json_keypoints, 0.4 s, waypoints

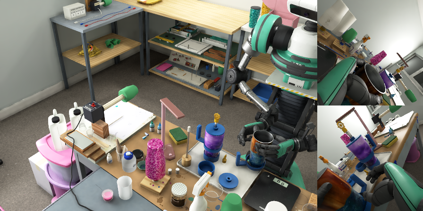R 412 -47 75, 87 37 -33, 37 -93 -6, 29, tips 14 25 124, 23 68 125, 6 69 125, -10 40 66, -21 39 60. L 454 15 164, 14 -99 -2, -99 -14 -2, 74, tips 18 -1 124, 20 -90 125, 4 -89 125, -13 -90 122, -28 -92 108. Base. Camera 1502 286 1051, -63 -51 -58, -63 78 0
{"right": {"points": [308.1, -91.8, 114.2, 403.3, -24.7, 76.3, 421.5, -69.6, 73.6], "thumb": [14.5, 24.9, 124.5], "index": [23.5, 68.3, 125.2], "middle": [6.3, 68.7, 125.4], "ring": [-9.9, 39.6, 66.2], "little": [-21.3, 39.2, 59.6]}, "left": {"points": [436.9, 133.5, 166.4, 407.9, 8.1, 162.7, 500.7, 21.6, 164.6], "thumb": [17.7, -0.7, 124.2], "index": [20.4, -89.6, 125.3], "middle": [3.6, -89.4, 125.2], "ring": [-13.2, -90.3, 121.8], "little": [-27.7, -92.1, 108.2]}, "base": [0.0, 0.0, 0.000]}

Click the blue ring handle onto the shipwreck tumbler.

{"right": {"points": [261.8, -30.5, 86.6, 367.9, 19.3, 51.1, 378.4, -28.2, 49.2], "thumb": [14.5, 25.0, 124.5], "index": [23.4, 67.5, 125.2], "middle": [6.3, 68.0, 125.3], "ring": [-9.9, 39.6, 66.3], "little": [-21.1, 39.3, 59.6]}, "left": {"points": [436.5, 133.7, 166.7, 415.1, 9.2, 163.1, 493.3, 20.9, 164.7], "thumb": [20.4, -66.7, 105.2], "index": [20.2, -51.5, 119.3], "middle": [4.8, -68.7, 121.3], "ring": [-11.6, -80.4, 121.5], "little": [-26.8, -89.9, 109.2]}, "base": [0.1, 0.0, 0.000]}
